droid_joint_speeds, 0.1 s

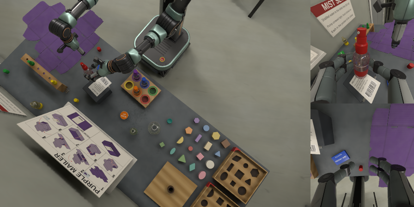R joints 49 -13 52 -8 -102 99, 639 -114 160, -1 1 -100, -1 -100 -1, 34, tips 0 -26 146, 12 25 146, -12 25 146. L joints 31 -5 76 39 -70 17, 695 42 222, 51 -67 -54, -86 -42 -29, 31, tips 0 22 143, 12 -26 147, -12 -26 147. Torso joints 843. Base. Camera 761 519 1303, -13 -10 -99, -62 78 0

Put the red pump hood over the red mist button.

[0.08, 0.04, -0.18, 0.06, 0.08, 0.01, 0.73, 0.000, 0.000, 0.000, 0.000, 0.000, 0.000, 0.000, 0.000, 0.000, 0.06, -0.02, -0.14, -0.02, 0.05, -0.03, 0.88, 0.000, 0.000, 0.000, 0.000, 0.000, 0.000, 0.000, 0.000, 0.000, 0.000, -0.176, 0.113, 0.00]
